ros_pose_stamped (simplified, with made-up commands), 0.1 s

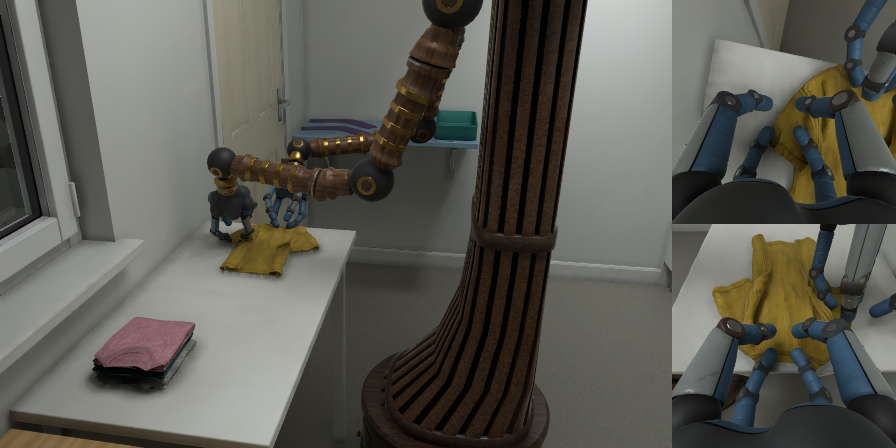R 566 -54 833, 1 82 -58, 70 -42 -58, 38, tips 0 -29 179, 29 0 178, 0 29 178, -29 0 179. L 689 26 829, 10 -47 -87, -57 -75 34, 52, tips 0 35 179, 36 0 179, 0 -36 179, -34 0 178. Base. Camera 82 1592 1521, 17 -91 -38, -98 -18 -1
right_pose: {position: {x: 0.5658, y: -0.0535, z: 0.8327}, orientation: {x: -0.822, y: -0.335, z: -0.179, w: 0.424}}
right_gripper: {position: 0.0378}
right_thumb: {thumb_x: 0.0000, thumb_y: -0.0287, thumb_z: 0.1789}
right_index: {index_x: 0.0286, index_y: -0.0001, index_z: 0.1784}
right_middle: {middle_x: -0.0001, middle_y: 0.0287, middle_z: 0.1784}
right_ring: {ring_x: -0.0286, ring_y: 0.0002, ring_z: 0.1788}
left_pose: {position: {x: 0.6889, y: 0.0256, z: 0.8294}, orientation: {x: 0.927, y: -0.279, z: 0.121, w: 0.220}}
left_gripper: {position: 0.0518}
left_thumb: {thumb_x: 0.0000, thumb_y: 0.0355, thumb_z: 0.1786}
left_index: {index_x: 0.0357, index_y: 0.0002, index_z: 0.1792}
left_middle: {middle_x: 0.0005, middle_y: -0.0359, middle_z: 0.1788}
left_ring: {ring_x: -0.0339, ring_y: 0.0002, ring_z: 0.1784}
base: {forward: 0.0000, left: 0.0000, turn_left: 0.000}

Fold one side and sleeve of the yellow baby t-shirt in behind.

right_pose: {position: {x: 0.5659, y: -0.0539, z: 0.8299}, orientation: {x: -0.821, y: -0.335, z: -0.180, w: 0.425}}
right_gripper: {position: 0.0426}
right_thumb: {thumb_x: 0.0000, thumb_y: -0.0294, thumb_z: 0.1787}
right_index: {index_x: 0.0282, index_y: -0.0001, index_z: 0.1786}
right_middle: {middle_x: -0.0028, middle_y: 0.0336, middle_z: 0.1798}
right_ring: {ring_x: -0.0327, ring_y: 0.0039, ring_z: 0.1805}
left_pose: {position: {x: 0.6898, y: 0.0261, z: 0.8286}, orientation: {x: 0.927, y: -0.279, z: 0.121, w: 0.220}}
left_gripper: {position: 0.0513}
left_thumb: {thumb_x: 0.0000, thumb_y: 0.0356, thumb_z: 0.1786}
left_index: {index_x: 0.0346, index_y: 0.0002, index_z: 0.1787}
left_middle: {middle_x: 0.0005, middle_y: -0.0358, middle_z: 0.1789}
left_ring: {ring_x: -0.0356, ring_y: -0.0004, ring_z: 0.1789}
base: {forward: 0.0000, left: -0.0002, turn_left: 0.000}
